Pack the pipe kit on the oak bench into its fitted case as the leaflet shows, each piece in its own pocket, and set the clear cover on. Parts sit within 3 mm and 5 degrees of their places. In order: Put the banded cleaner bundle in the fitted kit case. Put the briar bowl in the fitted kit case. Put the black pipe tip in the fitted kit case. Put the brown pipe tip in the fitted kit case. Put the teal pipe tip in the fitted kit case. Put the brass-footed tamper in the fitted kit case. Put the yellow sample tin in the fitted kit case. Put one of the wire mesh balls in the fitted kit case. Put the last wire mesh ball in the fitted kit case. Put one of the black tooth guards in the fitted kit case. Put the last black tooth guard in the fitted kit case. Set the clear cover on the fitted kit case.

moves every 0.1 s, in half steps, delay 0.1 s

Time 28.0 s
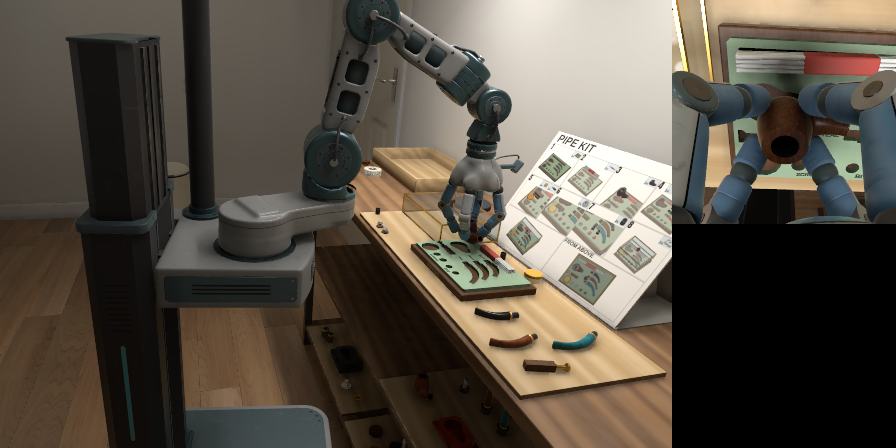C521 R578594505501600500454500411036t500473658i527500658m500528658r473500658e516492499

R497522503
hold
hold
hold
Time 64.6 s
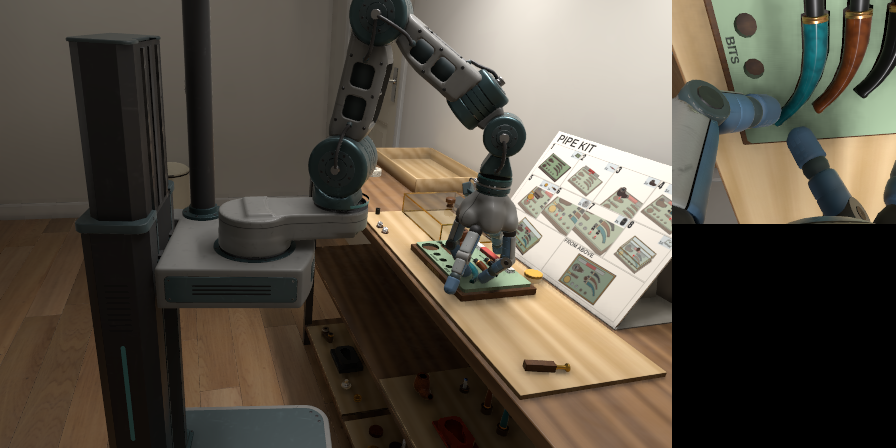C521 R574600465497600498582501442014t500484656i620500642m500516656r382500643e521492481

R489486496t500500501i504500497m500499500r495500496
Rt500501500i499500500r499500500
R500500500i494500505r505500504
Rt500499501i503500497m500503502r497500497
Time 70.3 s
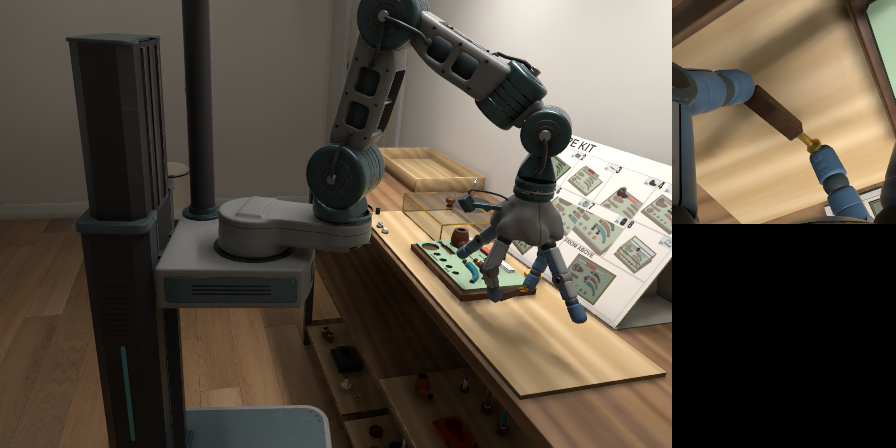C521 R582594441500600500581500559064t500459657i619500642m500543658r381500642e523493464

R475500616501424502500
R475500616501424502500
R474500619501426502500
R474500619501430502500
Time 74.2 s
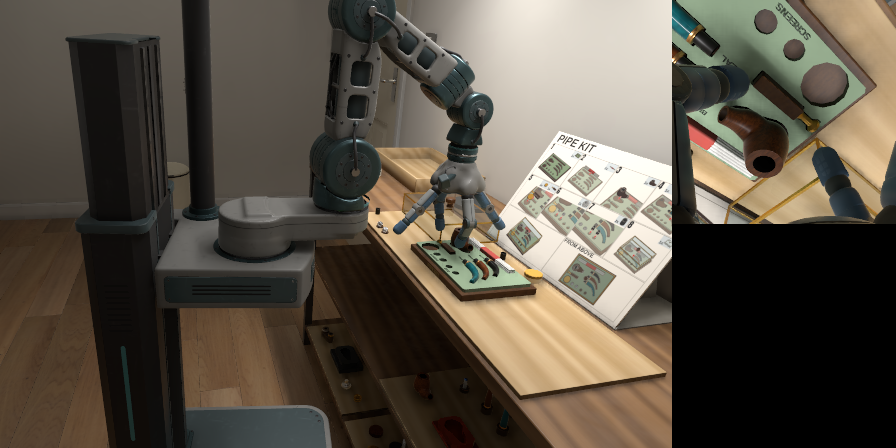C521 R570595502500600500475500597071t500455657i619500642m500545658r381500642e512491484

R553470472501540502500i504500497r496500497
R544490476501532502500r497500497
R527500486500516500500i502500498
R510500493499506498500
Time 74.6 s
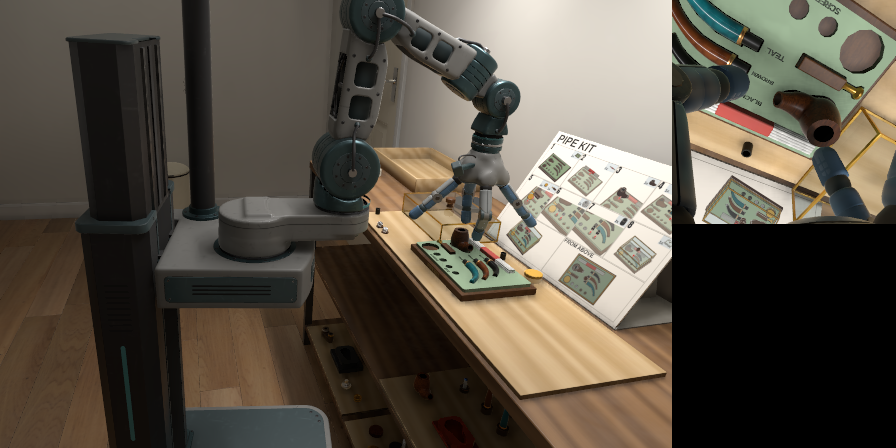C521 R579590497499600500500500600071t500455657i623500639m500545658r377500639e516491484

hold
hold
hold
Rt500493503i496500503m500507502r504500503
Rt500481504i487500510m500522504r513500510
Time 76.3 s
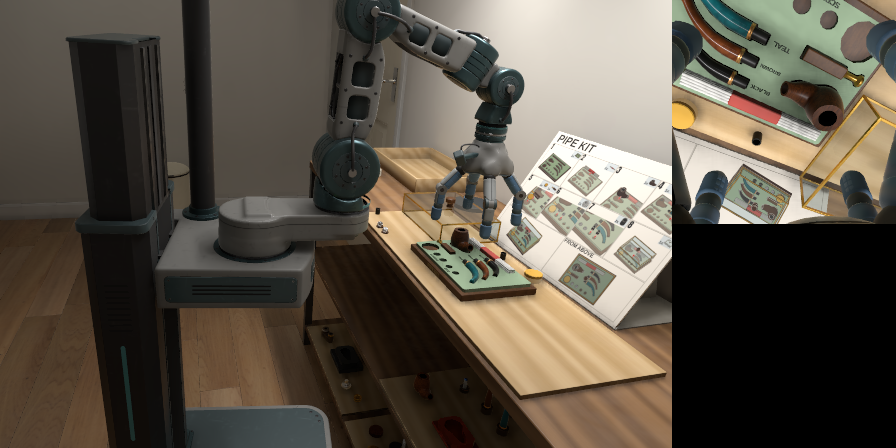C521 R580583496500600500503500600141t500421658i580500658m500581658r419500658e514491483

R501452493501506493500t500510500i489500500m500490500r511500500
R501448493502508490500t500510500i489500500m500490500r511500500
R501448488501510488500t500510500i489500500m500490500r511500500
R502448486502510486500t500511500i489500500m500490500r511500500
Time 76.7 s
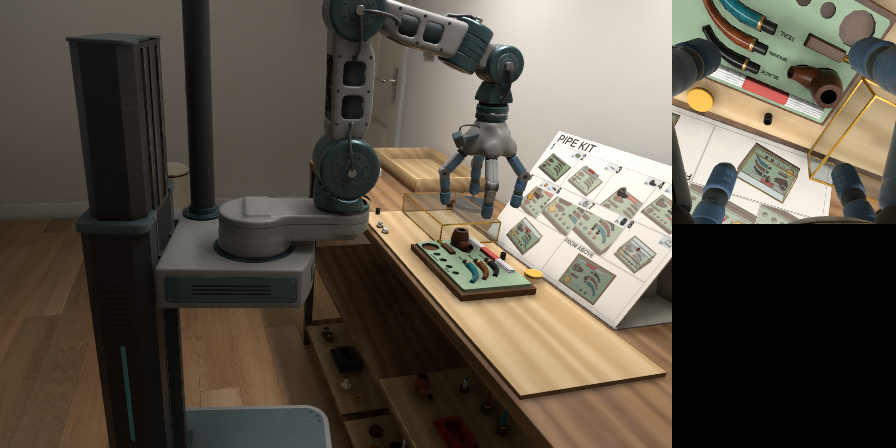C521 R580573495506600501508499600115t500434658i567500658m500568658r433500658e508491482

R503452483504514479500t500511500i489500500m500489500r511500500
R504454479506518473500t500511500i488500500m500489500r512500500
R504454479507518471500t500512500i488500500m500489500r512500500
R505458478507516473500t500513500i488500500m500488500r512500500
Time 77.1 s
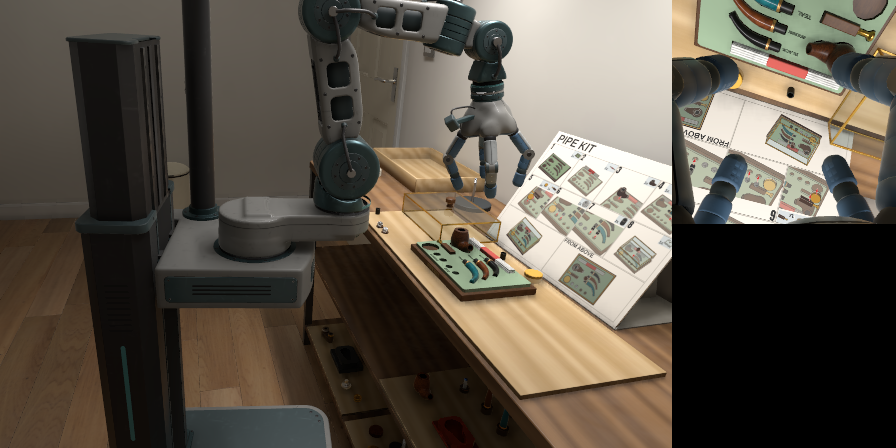C521 R581562492521598502517494598089t500448658i554500658m500556658r446500658e497493479

R507474482506514484500t500513499i487500499m500487499r513500499
R510490487505510498500t500513499i487500499m500487499r513500499
R513498490502508504500t500506500i488500500m500487500r512500500
R513498490502508505500t500505500i495500500m500490500r505500500
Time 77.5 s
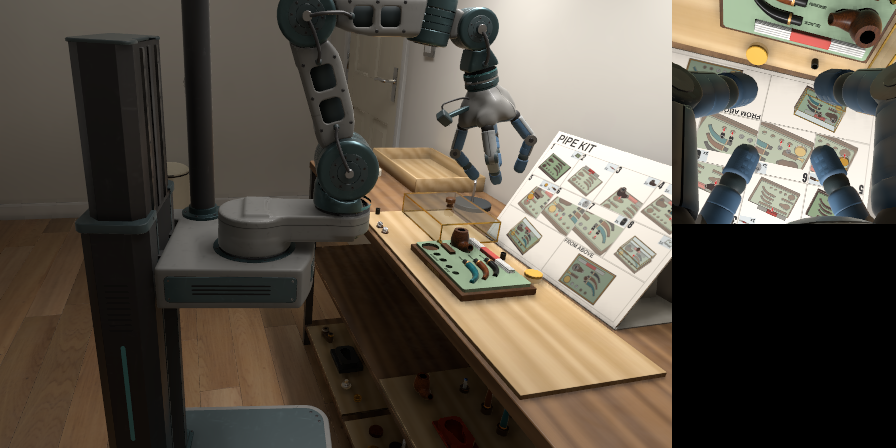C521 R583556488533594504526487596058t500464657i539500657m500541658r461500657e490494478

R521502493502508510500i496500500m500495500r504500500
R535508489502510514500t500503499i497500499m500497499r503500499
R545516489499510518500t500502499i496500499m500498499r504500499
R550518489500512520500i498500499m500497499r502500499
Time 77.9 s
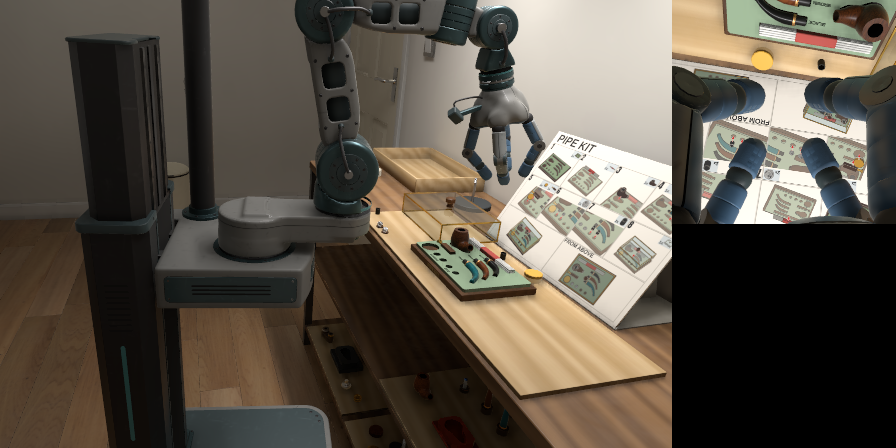C521 R588557486526596503533488593044t500469657i532500657m500532657r468500657e499492478

R551522491500512520500t500501500i498500500
R549526491500512520500i499500500m500498500r501500500
R542534492498510516500
R537540494499508513500t500498501i501500501m500501501r499500501
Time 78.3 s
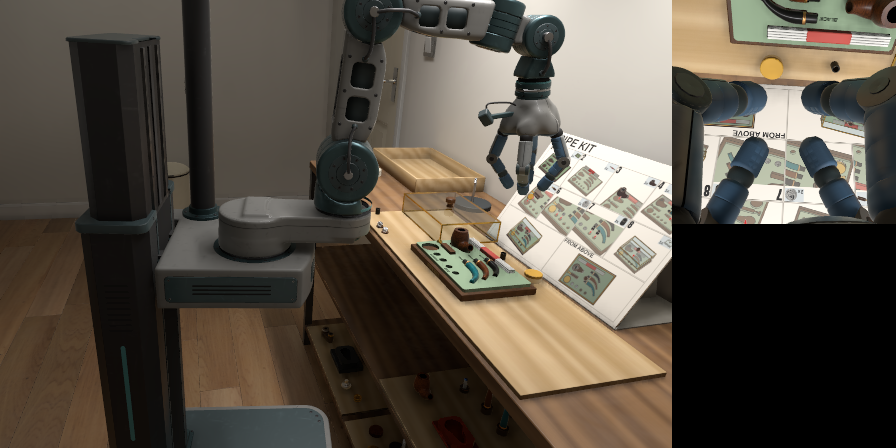C521 R598561484511599501543494590040t500471657i530500657m500530657r470500656e519492479

R535542495500508511500
R534542493500508509500
R524546496499506507500
R514550498499504503500
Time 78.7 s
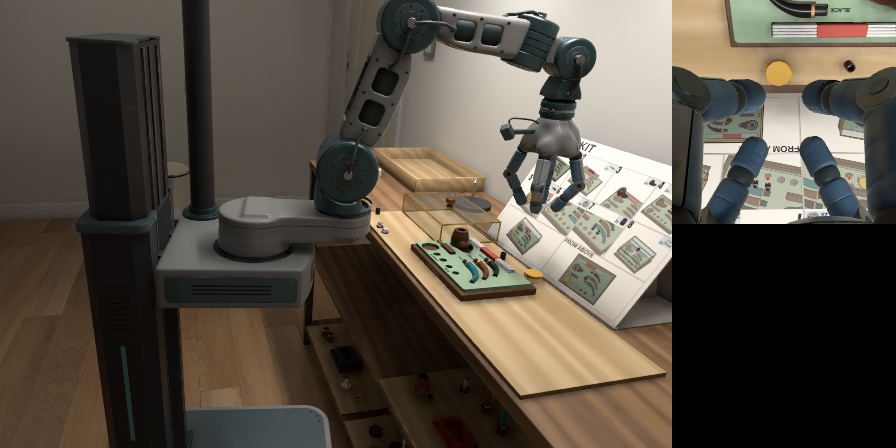C521 R605570482502600500549499587043t500469658i531500658m500531657r469500657e533495479

R510552498500504500500
R510554498500504500500
R507552497
R504548498500502500500
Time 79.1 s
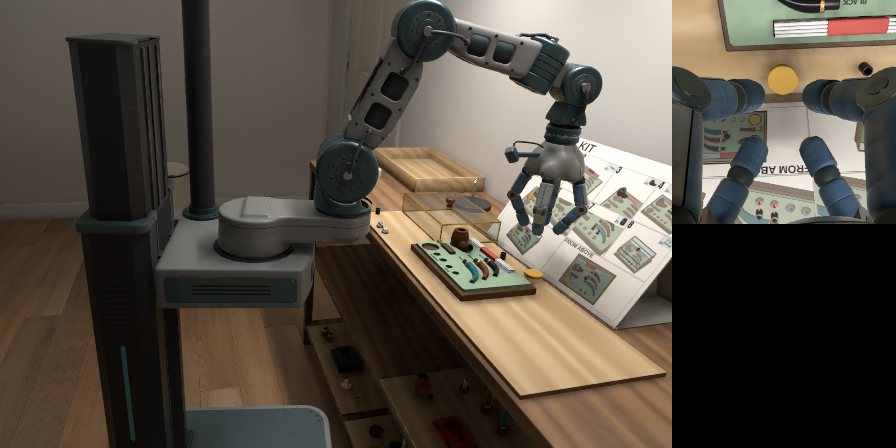C521 R608582482500600500552500586043t500469658i531500658m500531657r469500657e539498479

R500544500
R500544500
R500540500
R500536500
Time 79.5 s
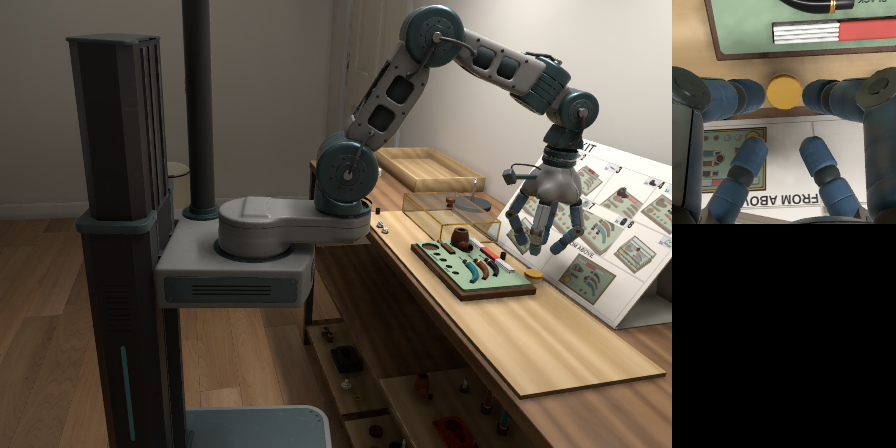C521 R609592482499600500552500585043t500469658i531500658m500531657r469500657e542499479

R500530500
R498526501
R500524500
R500522500
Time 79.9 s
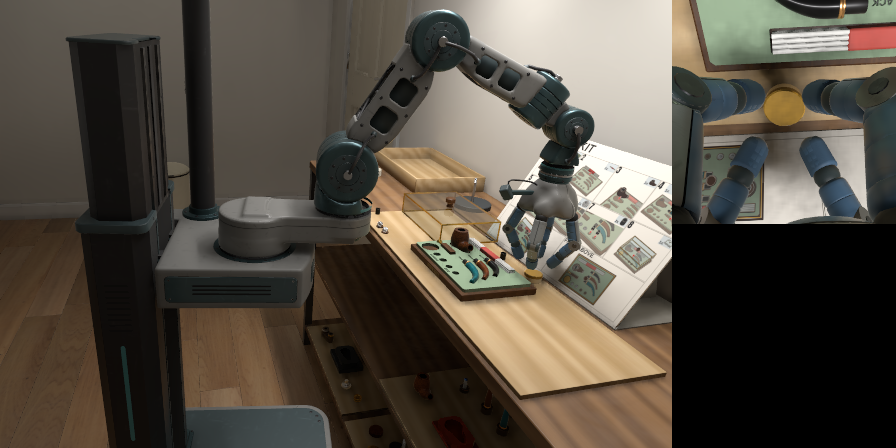C521 R609599482499600500552500585043t500469658i531500658m500531657r469500657e545501479

hold
R500504500
hold
hold
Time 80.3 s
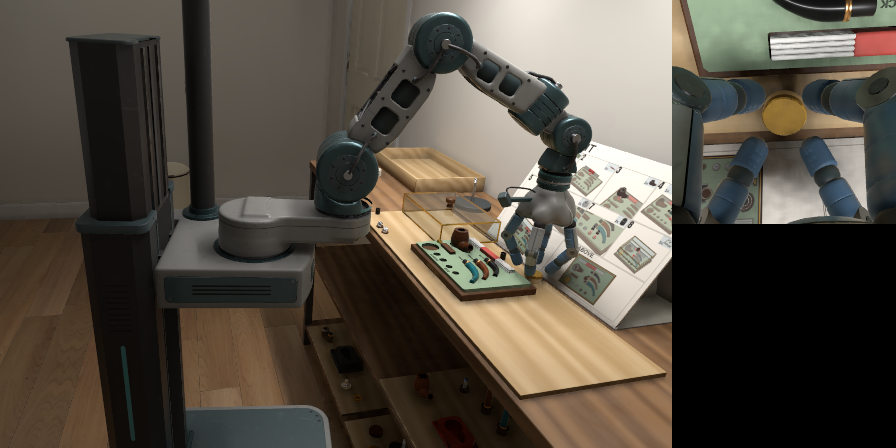C521 R609602482500600500552500585043t500469658i531500658m500531657r469500657e546501479

R504512500
R507524501
R507526501
R503520501
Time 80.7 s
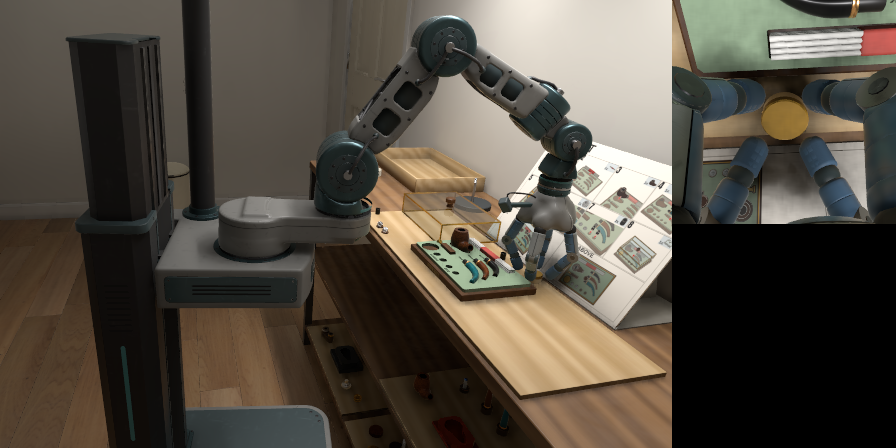C521 R610605482499600500552500585043t500469658i531500658m500531657r469500657e548503479

R500510500
R500504500
hold
Rt500506500i495500500m500495500r505500500
hold
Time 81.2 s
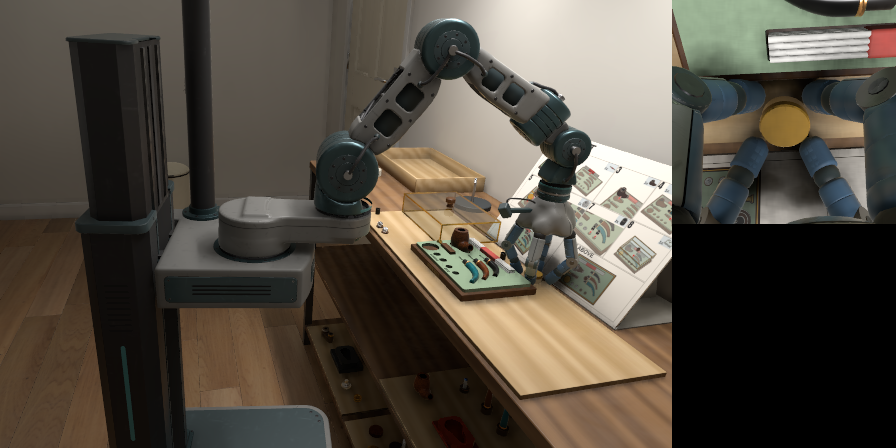C521 R610607482500600500552500585043t500469658i531500658m500531657r469500657e549504480

Rt500506500i494500500m500495500
Rt500506500i494500500m500495500r505500500
Rt500501500i499500500m500499500r505500500
Rt500503499i497500499m500497499r502500500
Rt500503498i495500498m500495498r502500499
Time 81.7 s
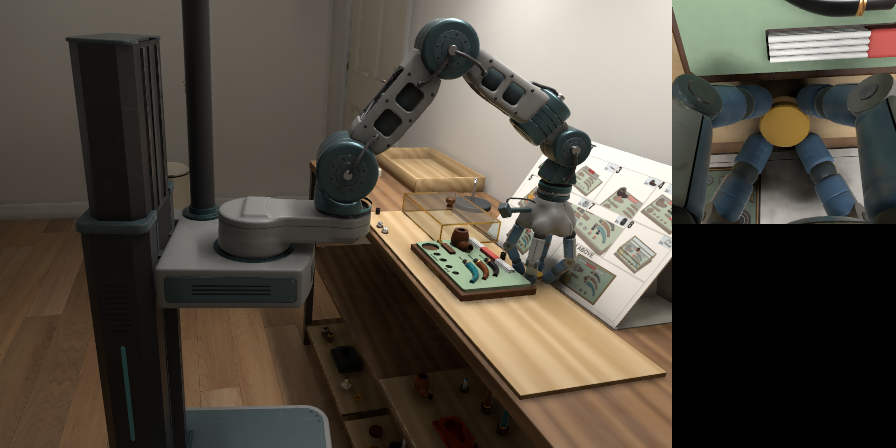C521 R610607482500600500552500585033t500475659i526500659m500527658r474500658e549504480

Rr502500498
Ri495500498
Rm500496498
hold
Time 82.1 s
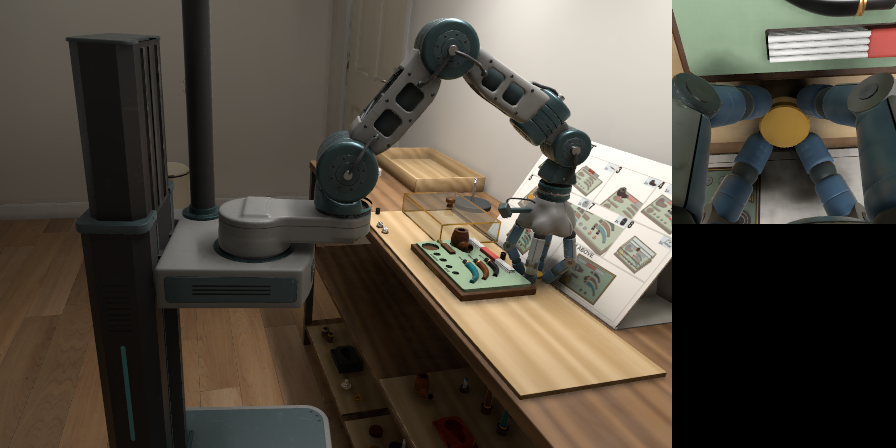C521 R610607482500600500552500585032t500475658i526500658m500526658r474500657e549504480

hold
R500496500
R500490500
R498472501
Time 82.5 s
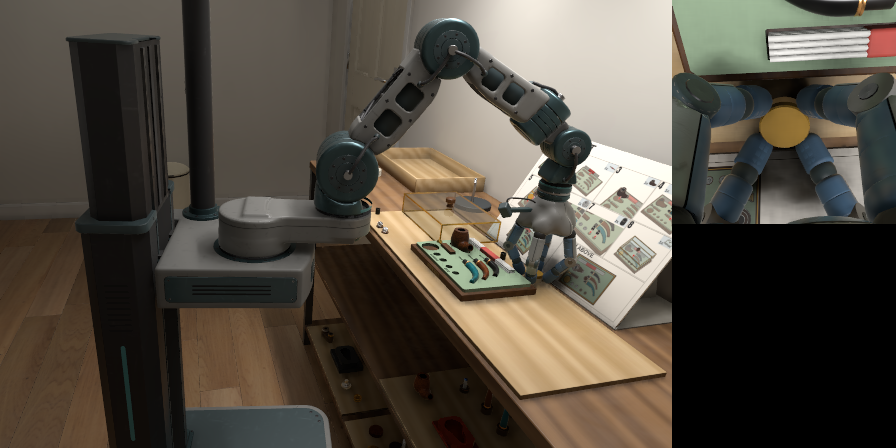C521 R610606482500600500552500585032t500475658i526500658m500526658r474500657e549504480

R491454504500502500500
R467438515500506500500
R437432526500510500500
R412448537500516500500e408460526
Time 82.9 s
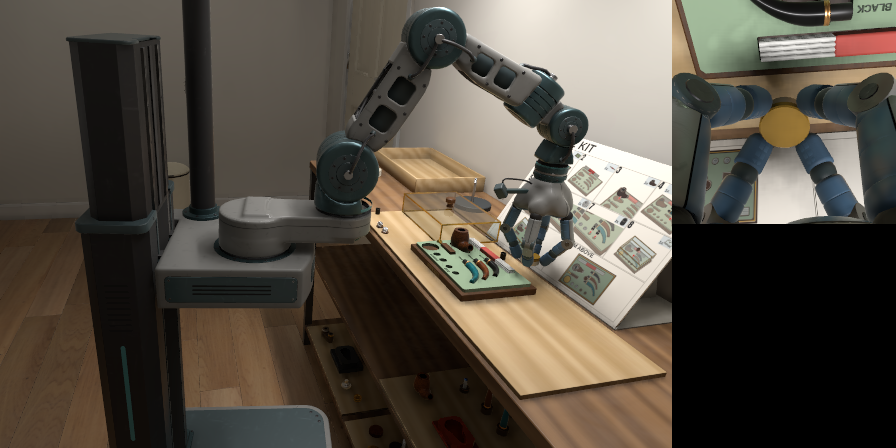C521 R605596484500600500555500584032t500475658i526500658m500526658r474500657e543500480

R397472544499522503500
R390492547499524503500
R389498545501524502500
R388500543501522502500
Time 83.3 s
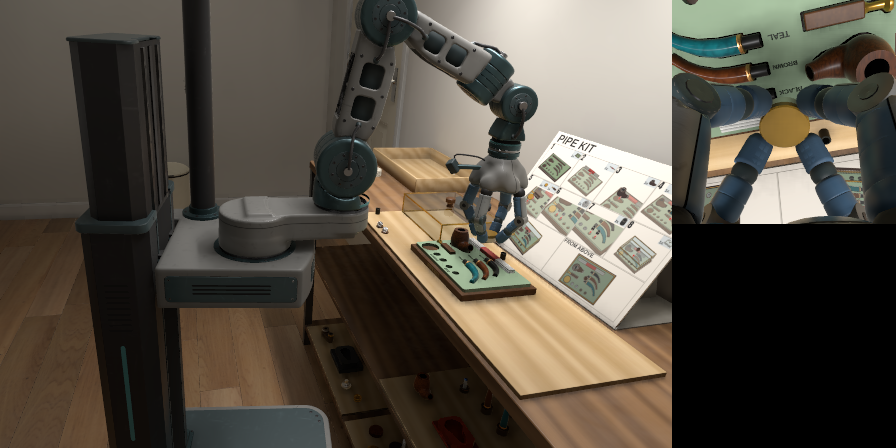C521 R583591493501600500567500574032t500475658i526500658m500526658r474500657e522492485

R394506543499520503500
R412524537499516503500
R435540527501510502500
R464542514501506502500
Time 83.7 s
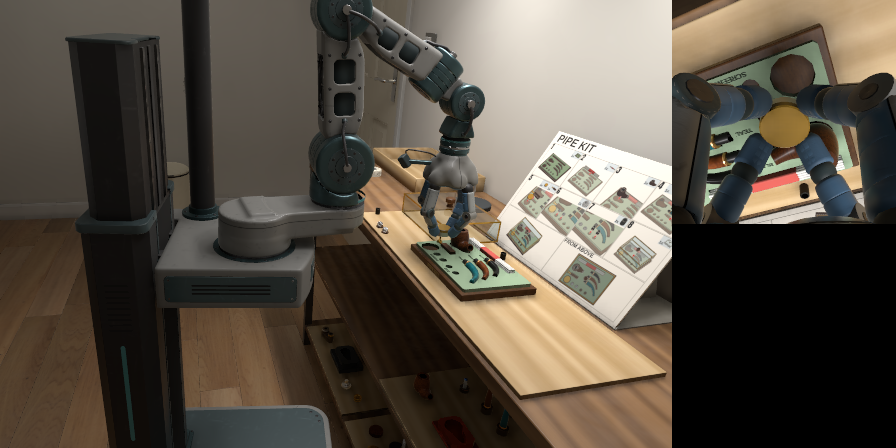C521 R563594502501600500576500565032t500475658i526500658m500526658r474500657e503491488

R487536506
R496522502
hold
hold
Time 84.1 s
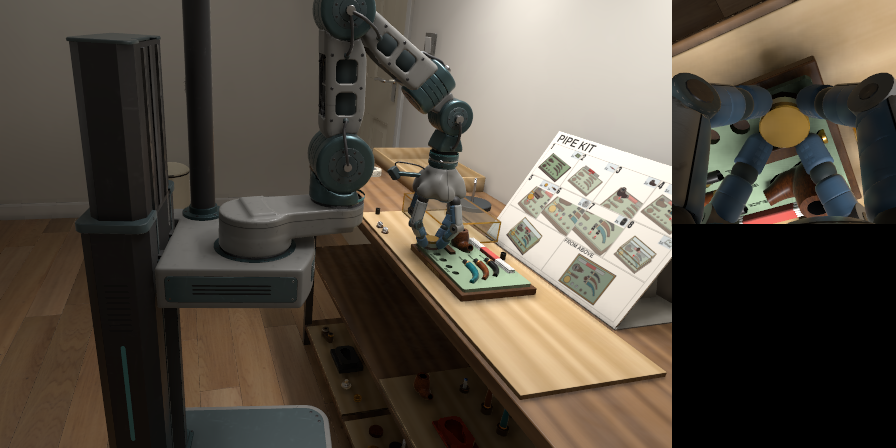C521 R560600503500600500577500563032t500475658i525500658m500526658r474500657e504491490

hold
R502502499
R502504499
R502504499
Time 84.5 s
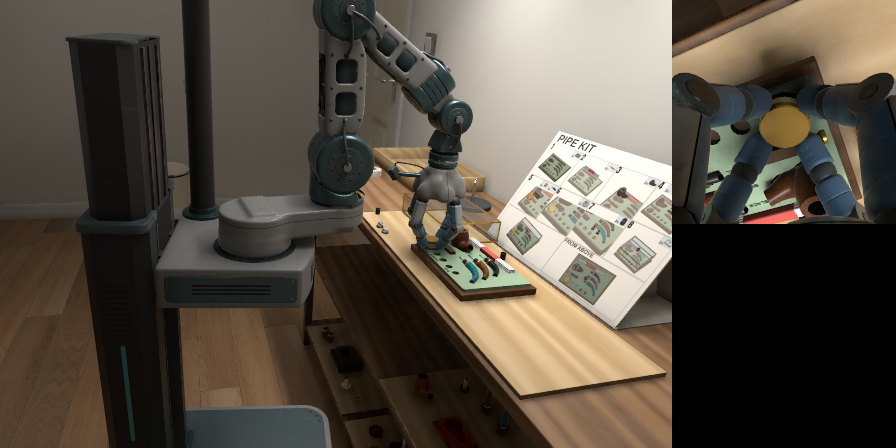C521 R560601503500600500577500563032t500475658i525500658m500526658r474500657e505491489

R500504500
R500504500
R500504500
hold
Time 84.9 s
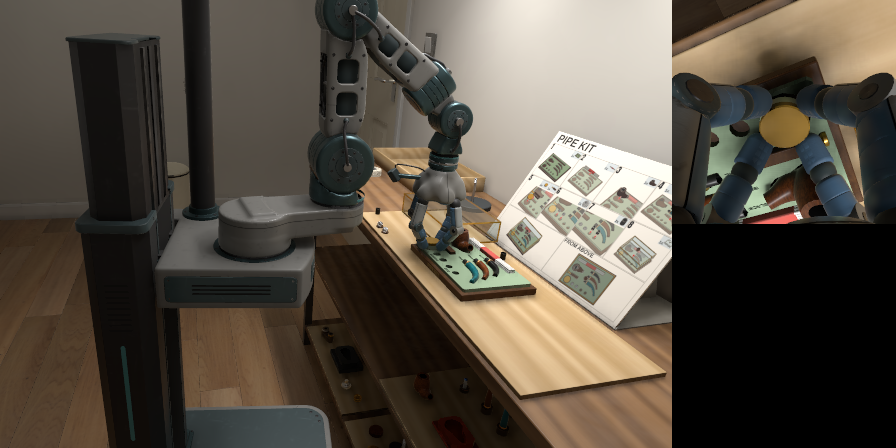C521 R560601503500600500577500563032t500475658i525500658m500526657r474500657e506491490

hold
Rt500502499i497500498m500497499
Rt500501500i499500500m500499500r501500500
Rt500499500i501500500m500501500r499500500
Rt500497500i503500500m500503500r497500500
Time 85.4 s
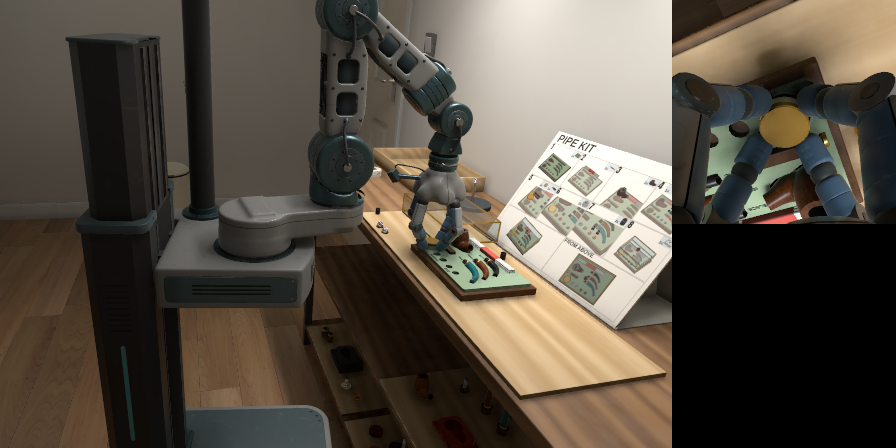C521 R560602503500600500577500563033t500475658i526500658m500526658r474500657e506491490

Rt500496500i504500500m500504500r496500500
hold
Rr500500499
Rr501500500
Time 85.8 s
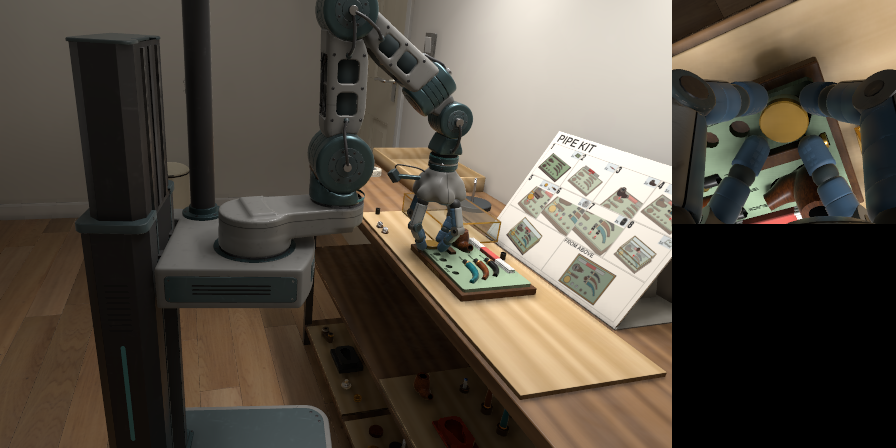C521 R560602503500600500577500563039t500471658i529500658m500529657r470500657e506491490

Rm500502500
Ri501500500
hold
Rm500502501
Rm500503501
R500496500
R499476503
R495452509
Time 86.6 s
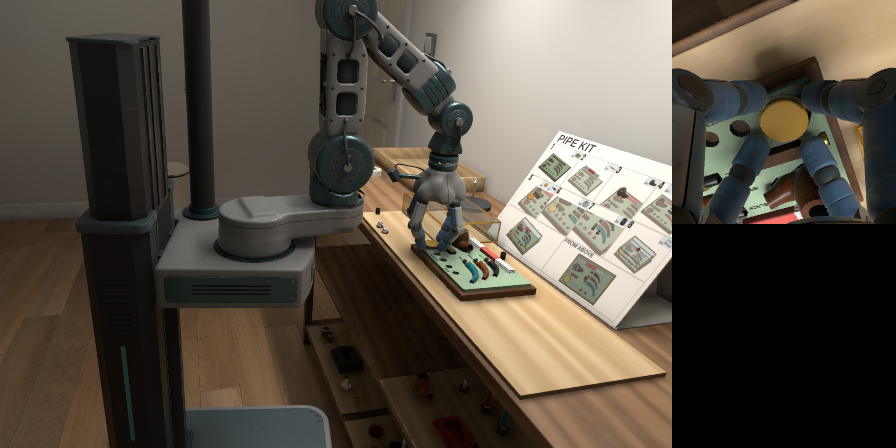C521 R560601503500600500577500563042t500470658i530500658m500531658r471500657e505491490

R485438524m500498500
R472440541
R471458548r499500500
R473480543i499500499
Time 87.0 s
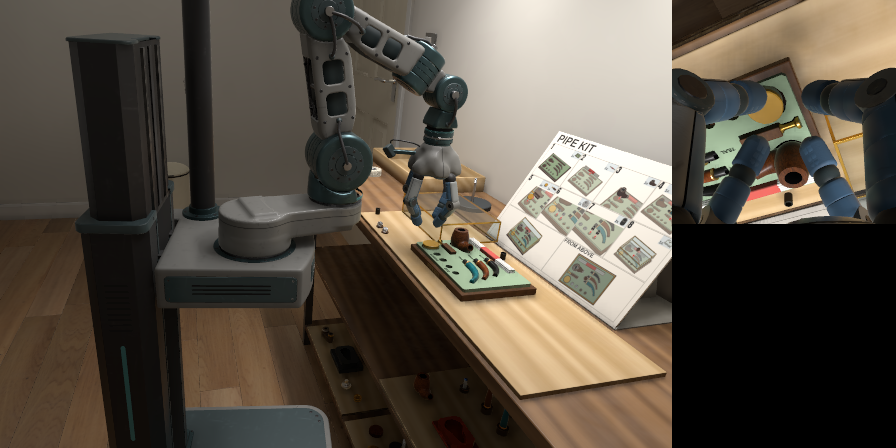C521 R556589509500600500577499563041t500470658i530500658m500530658r471500657e495492489

R485494524i499500500
hold
hold
R500500500
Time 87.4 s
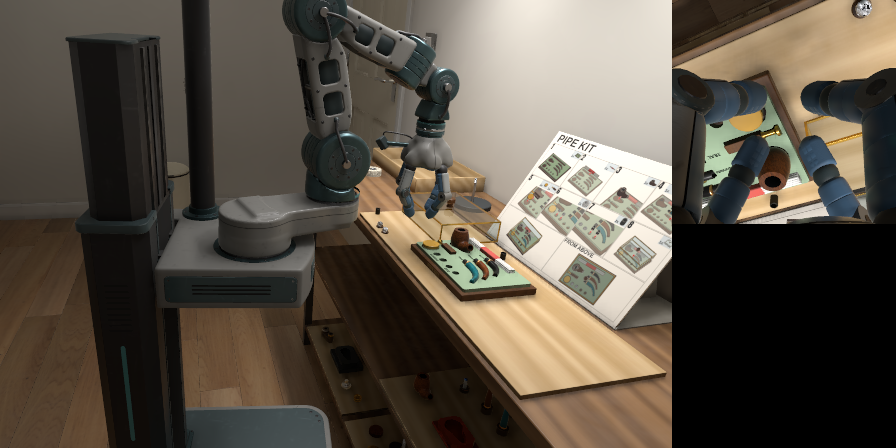C521 R553587513500600500577500563040t500470658i529500658m500530658r470500657e492493490

Ri501500500
Rt500491503i514500504m500509503r486500504
Rt500471506i543500505m500530506r454500504
Rt500450502i571500494m500548503r425500492
Rt500451497i576500479m500549498r424500479
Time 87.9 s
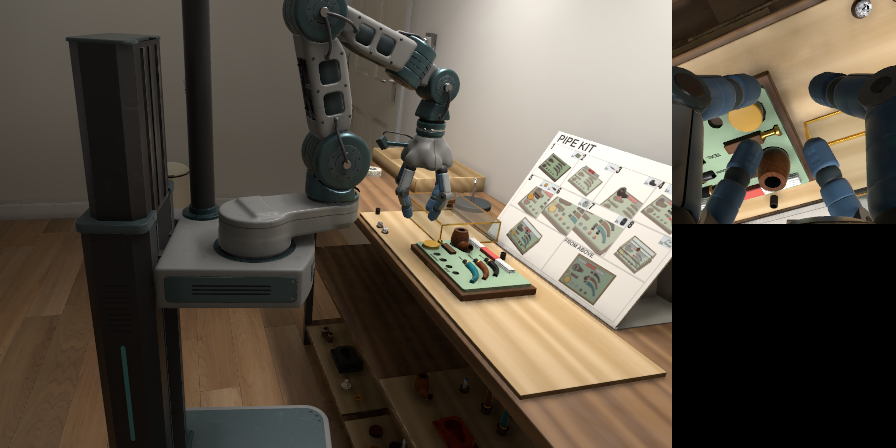C521 R553587513500600500577500563062t500459662i545500662m500540661r455500662e492493490

Rt500466494i554500476m500538494r449500478
hold
Ri511500491r490500491
Ri505500496
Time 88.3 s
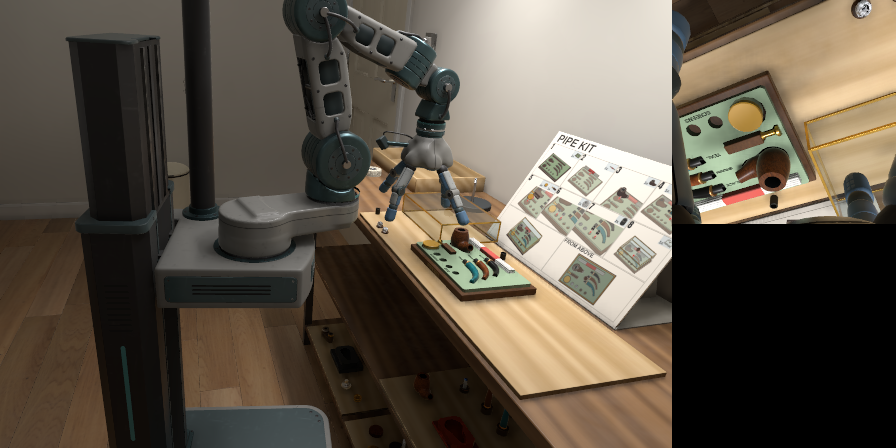C521 R553587513500600500577500563160t500408658i619500642m500590659r381500643e492493490

hold
Re495500522
Re489498540
Re489498544
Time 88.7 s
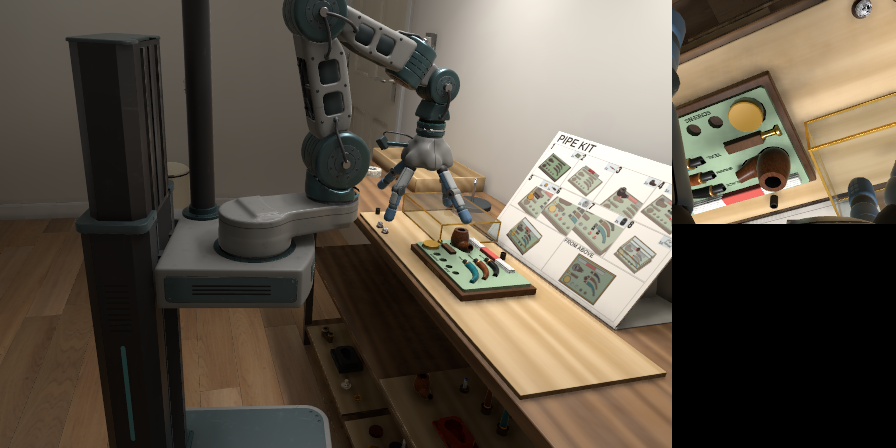C521 R554587513500600500577500563160t500407658i624500638m500593658r376500639e491492491

Re492498541
Re494498540
Re496496539
Re497496537
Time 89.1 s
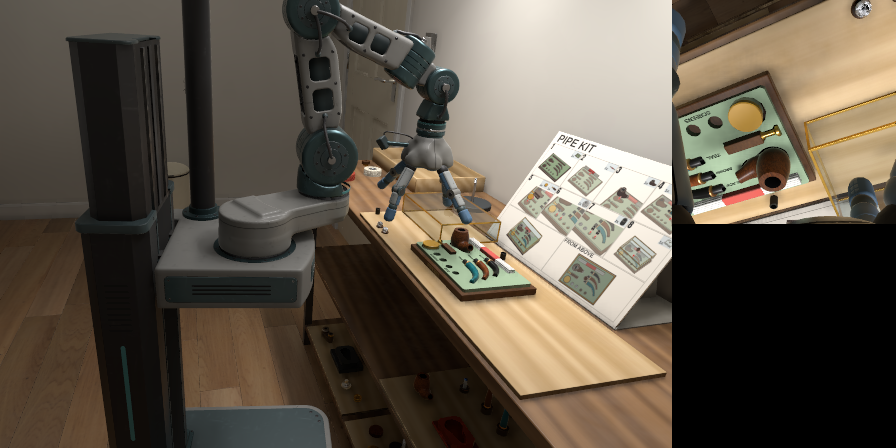C521 R553587513500600501577500563160t500407658i624500638m500593658r376500638e489492500

Re498498534
Re497498532
Re497498528
Re500500524
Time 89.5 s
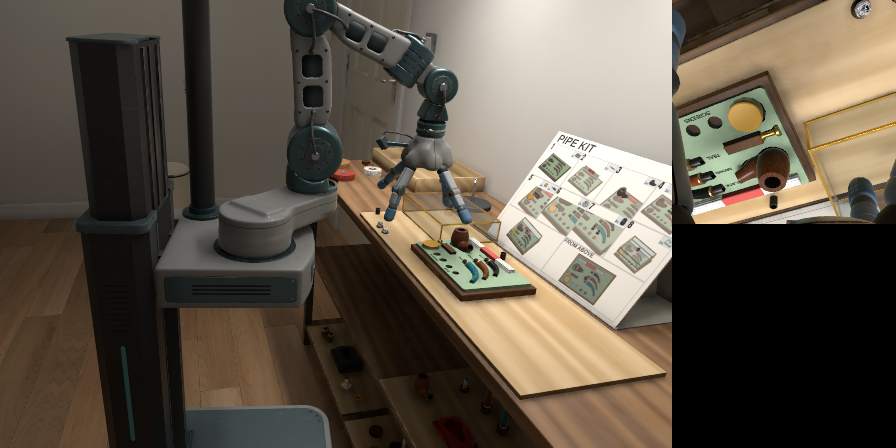C521 R553587513500600501577500563160t500407658i624500638m500593658r376500638e489491508

Re499500522
hold
Re498502516
hold
